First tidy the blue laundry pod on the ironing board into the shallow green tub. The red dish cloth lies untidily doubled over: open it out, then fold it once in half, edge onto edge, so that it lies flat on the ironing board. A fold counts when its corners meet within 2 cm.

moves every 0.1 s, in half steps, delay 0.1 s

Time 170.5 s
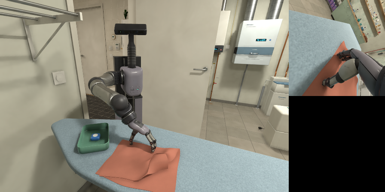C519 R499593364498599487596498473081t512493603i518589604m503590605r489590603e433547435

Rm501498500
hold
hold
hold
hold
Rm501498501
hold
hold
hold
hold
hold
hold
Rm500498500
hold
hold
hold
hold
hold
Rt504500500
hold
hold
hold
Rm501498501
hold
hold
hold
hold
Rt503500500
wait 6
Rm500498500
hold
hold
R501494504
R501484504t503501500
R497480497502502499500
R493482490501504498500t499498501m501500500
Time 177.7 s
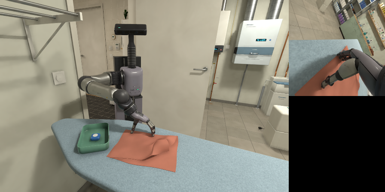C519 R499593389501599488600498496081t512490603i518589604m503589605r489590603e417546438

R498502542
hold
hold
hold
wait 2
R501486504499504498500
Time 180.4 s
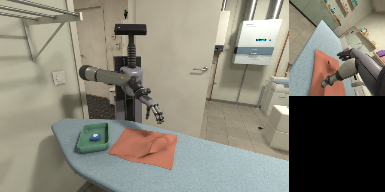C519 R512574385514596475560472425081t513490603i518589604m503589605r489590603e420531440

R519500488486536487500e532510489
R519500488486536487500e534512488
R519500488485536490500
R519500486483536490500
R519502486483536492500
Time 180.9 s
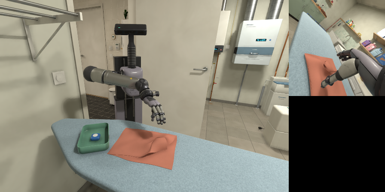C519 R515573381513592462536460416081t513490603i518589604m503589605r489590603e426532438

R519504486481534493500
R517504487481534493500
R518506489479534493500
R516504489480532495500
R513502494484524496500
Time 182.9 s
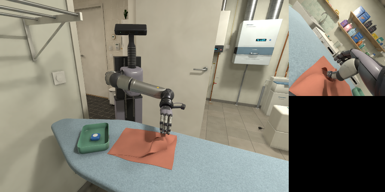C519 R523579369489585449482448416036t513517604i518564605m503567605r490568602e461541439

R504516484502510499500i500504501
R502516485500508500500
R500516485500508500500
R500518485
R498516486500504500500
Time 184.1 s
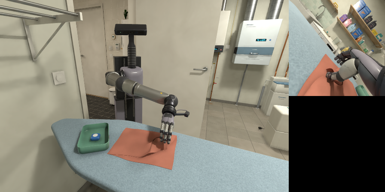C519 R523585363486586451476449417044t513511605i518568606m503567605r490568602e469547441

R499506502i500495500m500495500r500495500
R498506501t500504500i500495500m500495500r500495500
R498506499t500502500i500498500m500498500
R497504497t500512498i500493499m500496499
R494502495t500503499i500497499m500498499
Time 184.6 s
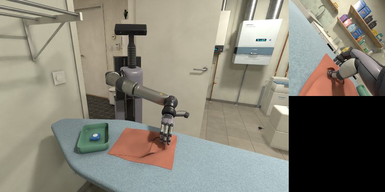C519 R523587363486586451475449417030t513518605i518561606m503560606r490560602e469548441

R492500494t501510498i500493499m500496499
R490500493t500496501i500502501m500501501
R487502491i500503501m500501501
R484500488
R483500486
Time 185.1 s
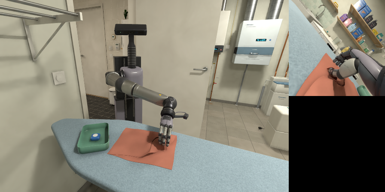C519 R521587361486586451476449417023t513522604i518558606m503558605r490560602e468548440

hold
R494498495
hold
hold
hold
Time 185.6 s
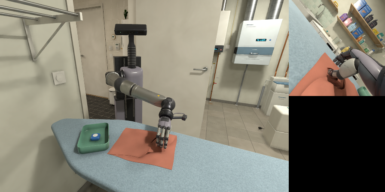C519 R519588359486586451476449417026t513520605i518559606m503558606r490560602e467548440

R498500509498500501500t500505500i500494500m500495500r500495500
R498504513496500501500t500506500m500494500r500494500
R497508518494500502500i500493500m500494500r500494500
R496508516494500502500t500504500i500493500m500494500r500494500e493492498
R498506513t500504500i500493500m500494500r500494500e498492499
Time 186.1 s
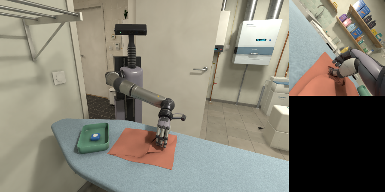C519 R519589361485585449476447418014t513525605i518552606m503552606r490553603e466548440

Rt499504500i500493500m500494500r500494500
Rt499505500i500493499m500494499r500494500
Rt500505500i500492498m500494499r500494500
R501498502t500505500i500494498m500494500r500494499
Rt500507500m500494500r500494499
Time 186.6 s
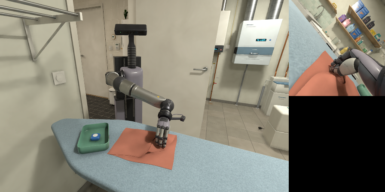C519 R518589362485584448476446419001t512530605i518542605m503544606r489544603e465547439

Rt500507499i500498499m501496499r500495500
Rt502518494i499493498m501494497
Rt504530487i498486494m502489494
Rt505537480i497481490m502486492
hold
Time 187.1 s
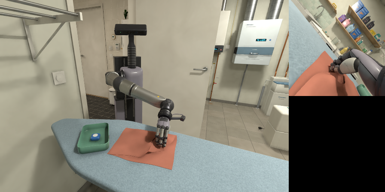C519 R518589362485584448476446419000t513532606i518540605m504543607r489538603e465547439

hold
hold
Rt506528484m503486493
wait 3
R501494498
R502492493498498501500m503485492
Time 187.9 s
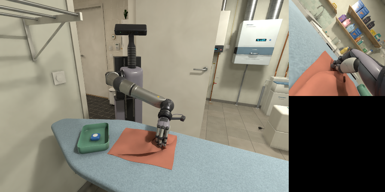C519 R518589362485584448476446419000t510541603i517536603m502544607r489538602e465547439

R503490489498496501500
R502488485498494501500
R502490485498494501500
R503492482498492501500
R503494482496492501500
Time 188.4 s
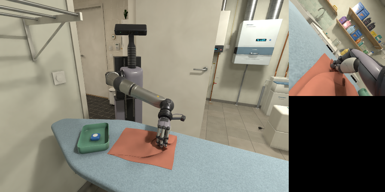C519 R519588359486584447479446419000t511541603i517536603m502544607r489538602e466547440

R505496482496492501500
R505498482496492501500
R507498479496490501500
R506498477496490501500
R507498475494490500500
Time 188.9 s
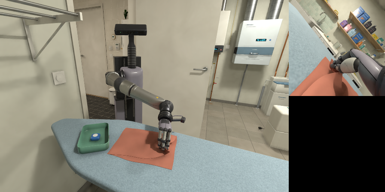C519 R520587354489583445484444419000t510541603i517536603m502544607r489538602e467548440

R509500474494488500500
R511500474494488500500
R509500473494488500500
R507500473494488500500
R505498480
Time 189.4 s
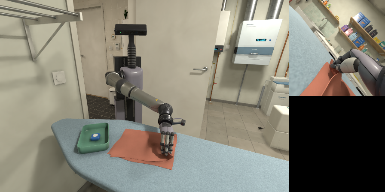C519 R522588349493581441490441420000t510541603i517536603m502544607r489538602e469551441

hold
R501498498498498501500
hold
hold
R496498501
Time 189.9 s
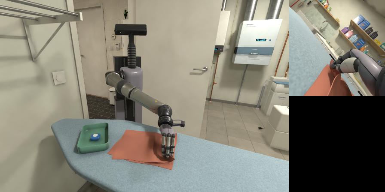C519 R523588346495579439493439421000t510541603i517536603m502544607r489538602e470553441

R491498498
R484496496500502500500
R484496494
R484498494500502500500
R486498494500502500500
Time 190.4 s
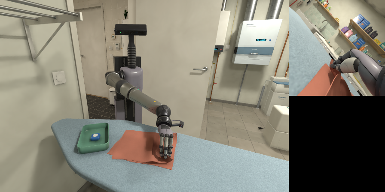C519 R520587345495579439493439421000t510541603i517536603m502544607r489538602e469552441

R484498494
R484498494500504500500
R484500494
R486500494
R489500497
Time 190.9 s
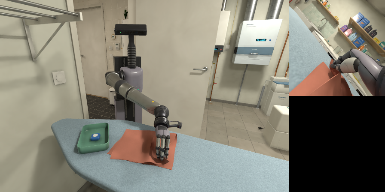C519 R517588343494579440491439421000t510541603i517536603m502544607r489538602e467552440

R494498500
hold
hold
hold
R504496507502500499500
R510496512504500501500t505516491i499495497m502493495r499506501
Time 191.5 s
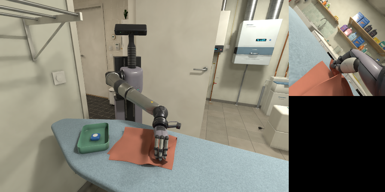C519 R516588343494579440491439421000t510541603i517536603m502544607r489538602e466552440

R513494515504500501500t503494500i500511502m501507498r499515501
R513494515504500501500t502481502i501520503m501514499r500520500
R510494512t503477503i501521502m501512499r501517499
R506496507502500499500t503477502m501512499r501509499
Rt501490500i500508499m500506499r500504499
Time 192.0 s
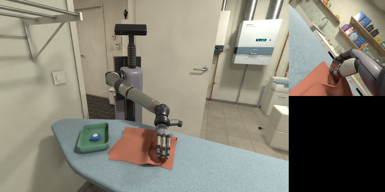C519 R518587345493581442491442419021t513523605i518556606m504557606r489559602e467551440

Rt500497500r500502500
hold
hold
hold
hold
R513496509
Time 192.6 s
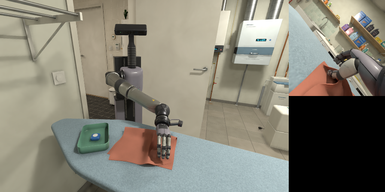C519 R518587345494581442491442419032t513517605i518561605m503562605r489561602e467551440

R525494516
R533494522502500499500
R531494522
R527494521
R521492521502500499500
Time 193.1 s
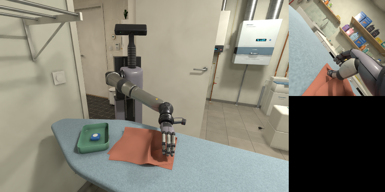C519 R523587348494582443491443419032t513517605i518561605m503562605r489562602e470551441

R517486522504500499500
R512478526506500500500
R507466525508500500500
R503456526512500499500
R501452525514500498500
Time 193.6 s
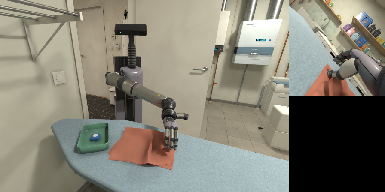C519 R526583352494584446490446417032t513517605i518561605m503562605r489562602e471548442

R498454523514500498500
R495460524515500500500
R489464528516500499500
R484464530516500498500
R478468531518498497500
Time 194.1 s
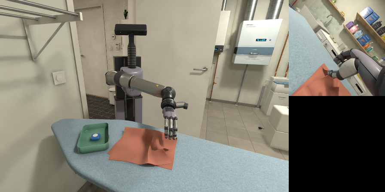C519 R525575358495589455490455411032t513517605i518561605m503562605r489562602e467540441

R472468533518496499500
R468472532520496498500
R462474536522496498500
R460478534522496498500e441478492
R468484526
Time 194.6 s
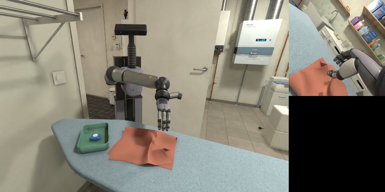C519 R519570364497595468491468406032t513517605i518561605m503562605r489562602e457533439

hold
hold
R501498504
hold
hold
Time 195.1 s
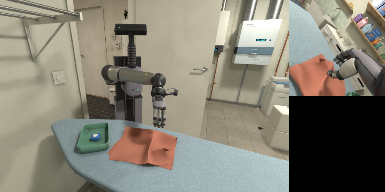C519 R516568367498596473492473404032t513517605i518561605m503562605r489562602e451531439

R478500490
R456502477
R436502466500502500500
R431504464
R433506463e457512494
R436510466e459514493
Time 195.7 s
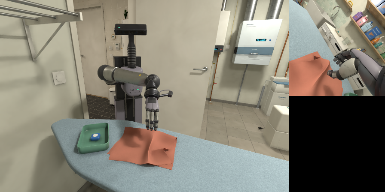C519 R507569362498596473492473404032t513517605i518561605m503562605r489562602e445531438

R439512468e461516495
R439514470500502500500e463512496
R442514471e466512497
R444514472
R446516472
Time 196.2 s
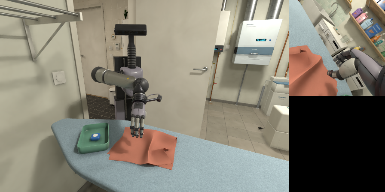C519 R494572354498596473491473404032t513517605i518561605m503562605r489562602e437534437

R448518471
R448522471500502500500
R449524473
R451528475
R454532476
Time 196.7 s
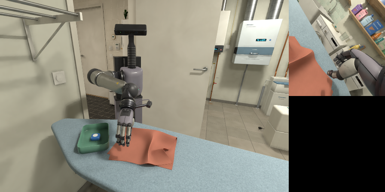C519 R482576348497596474490473404032t513517605i518561605m503562605r489562602e432536437

R456536477
R458534477
R460536478500502500500
R462536482e489526497
R473526487e491522496
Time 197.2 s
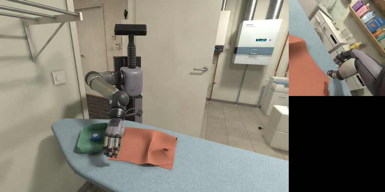C519 R473584343497596474490474404032t513517605i518561605m503562605r489562602e429540436

hold
R496500499498500501500
hold
R501498504
hold
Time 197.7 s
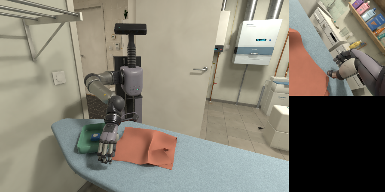C519 R469587341497596474489473404032t513517605i518561605m503562605r489562602e427542436

hold
R502504506
R503512510
R503516510
R502514508
R504510505
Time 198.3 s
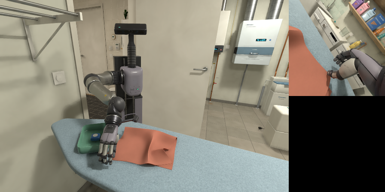C519 R470589341497596473489473404032t513517605i518561605m503562605r489562602e427543436

hold
R503502503
R501502504
R491502507
R480500510
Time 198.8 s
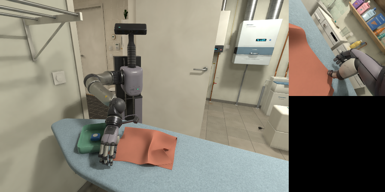C519 R470591342497596473489473404031t512518605i518561605m503562605r489562602e427543436

R471500515
R467500516t498498500
R475500513t497497500
hold
Rt497496500
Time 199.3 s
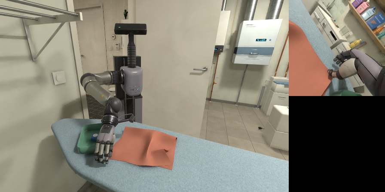C519 R465591344497596473489473404029t514520604i518561605m503562605r489562602e421542437

Rt497496500
hold
Rt497496500
hold
R501492502
R501478502
R503466503
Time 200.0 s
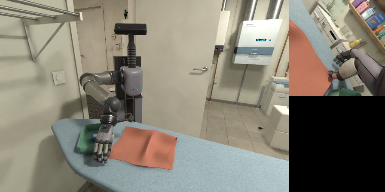C519 R464590345497596474489473404032t511517604i518561605m503562605r489562602e420542438

R507458504t501500500
R513458509500500500500t502502500
R519460515502500499500
R527460528504502501500
R539460543508504500500
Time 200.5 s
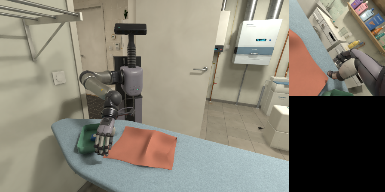C519 R466583346497597474489474404032t512517604i518561605m503562605r489562602e420539438

R550462557510504499500e509480504
R559466566512506499500e513482502
R562472570512506499500
R563478567512506499500
R558484564512504499500
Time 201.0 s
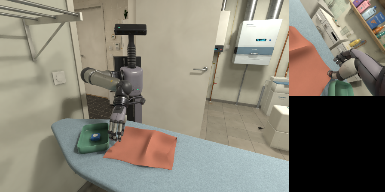C519 R477576358497598481485481403032t512517604i518561605m503562605r489562602e422535439

R555492561512504499500
R548498559512504499500
R548502557510504499500
R547504555510506499500
R546508553510506499500e524500495
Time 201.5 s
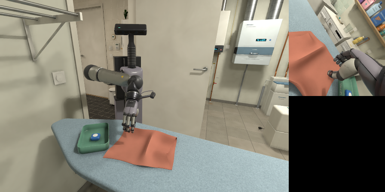C519 R487576370498599489482489402032t512517604i518561605m503562605r489562602e427531439

R545514554510506497500e524504495
R545518554510504497500e522506496
R543520554510504497500
R543524554510504499500
R536522546508504500500
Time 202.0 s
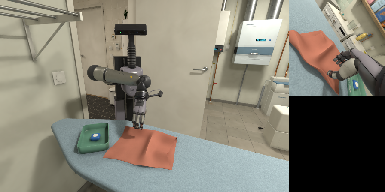C519 R496579381499600496478496403032t512517604i518561605m503562605r489562602e432531438

hold
R510506514
hold
hold
hold
R501508496
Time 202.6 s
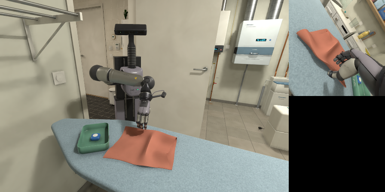C519 R500582386499600499477499403032t512517604i518561605m503562605r489562602e435531438

R498516492
R498522492
R499522496
R501520502
R502516508
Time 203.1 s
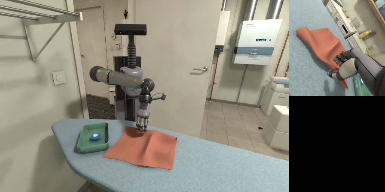C519 R500585384499600500477499403032t512517604i518561605m503562605r489562602e435532437

R504512515
R506510519
R506510521
R507510523
R507508523e498508499
